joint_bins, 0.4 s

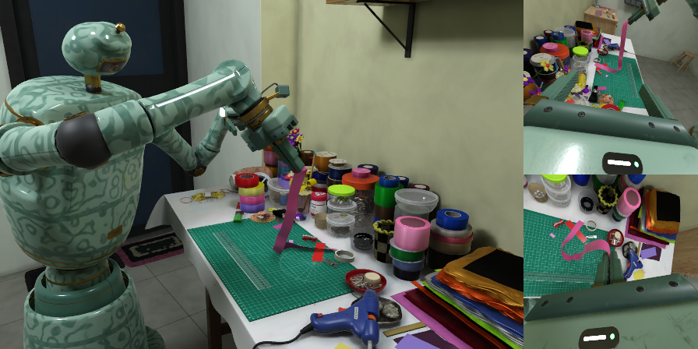R joints 117 20 -80 78 -131 89 -40, 703 -49 1016, 55 24 -80, 81 -35 46, 2. L joints 18 42 44 133 -109 98 -50, 450 324 1007, 66 -70 -29, -73 -68 -2, 110. Torso joints 169. Camera 942 -846 1252, -35 89 -29, 93 37 0

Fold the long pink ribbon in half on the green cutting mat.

152 128 134 102 155 127 52 0 128 128 128 128 128 128 128 255 128
